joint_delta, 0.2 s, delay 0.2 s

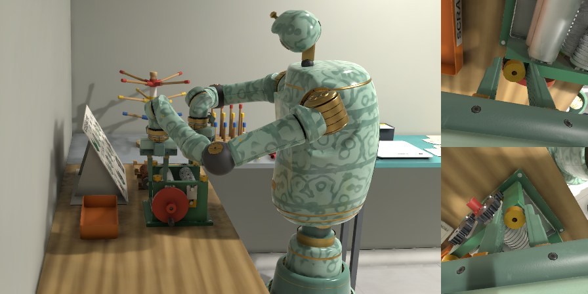R joints 80 41 -78 123 -143 120 149, 396 -149 157, 0 0 -100, -93 36 0, 27. L joints 71 7 -57 80 112 -143 -151, 523 37 157, 0 0 -100, -100 -9 0, 34. Torso joints 311. Base. Camera 503 1817 708, -9 -97 -25, -100 8 5

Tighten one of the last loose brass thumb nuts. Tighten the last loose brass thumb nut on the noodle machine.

R542505449500545445241509 L532519448500502568774503 B500500500
